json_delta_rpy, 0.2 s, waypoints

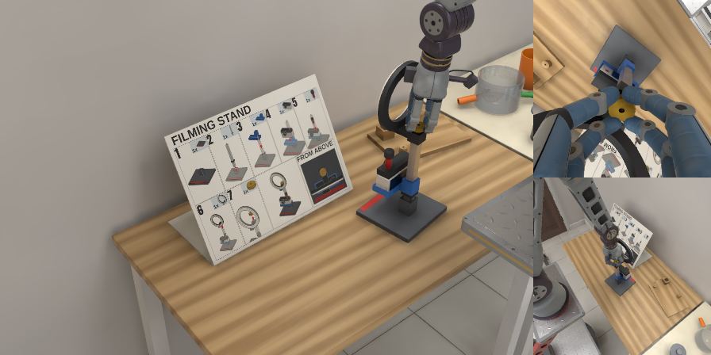R 556 31 256, 11 2 -99, -71 71 -7, 2, tips 18 -10 145, 18 8 145, -18 9 145, -18 -9 145. Camera -223 996 1030, 65 -47 -60, -60 -80 -2

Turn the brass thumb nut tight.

{"arm": {"position": {"x": -0.1, "y": 0.0, "z": 0.2}, "rotation": {"roll": 3.3, "pitch": 1.3, "yaw": -29.6}, "grip": 0.00, "thumb": {"thumb_x": -0.1, "thumb_y": 5.3, "thumb_z": -1.9}, "index": {"index_x": 0.0, "index_y": -5.7, "index_z": -2.5}, "middle": {"middle_x": 0.0, "middle_y": -8.3, "middle_z": -3.4}, "ring": {"ring_x": 0.0, "ring_y": 6.9, "ring_z": -2.9}}}
